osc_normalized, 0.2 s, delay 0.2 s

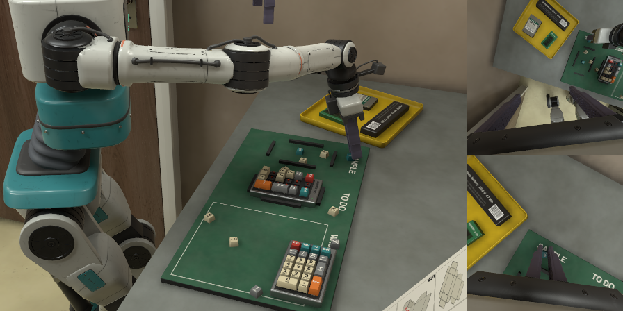R 660 -96 835, 26 -2 -97, -10 -100 0, 14. L 480 180 1100, 0 0 -100, 0 -100 0, 128. Base. Camera 182 -1251 1580, 13 84 -53, 99 -15 1

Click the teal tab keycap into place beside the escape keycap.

[-0.060, -0.044, 0.108, -0.001, -0.002, 0.170, 0.88, 0.000, 0.000, 0.000, 0.000, 0.000, 0.000, -1.00, 0.000, 0.000, 0.000]
